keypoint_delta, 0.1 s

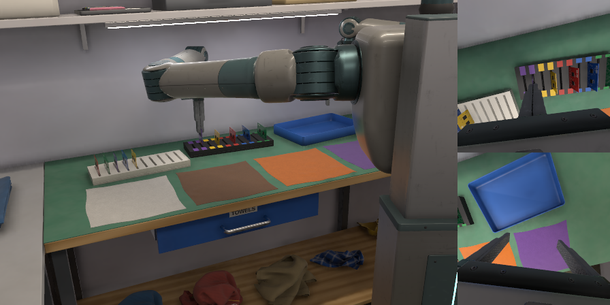R 416 375 1532, 0 100 0, 100 0 -4, 128. L -122 448 1496, 0 100 0, 95 0 31, 0. Base. Camera 534, -1 34 94, 100 4 0

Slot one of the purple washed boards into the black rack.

R500500500500500500500500500 L501507500496499499504499501
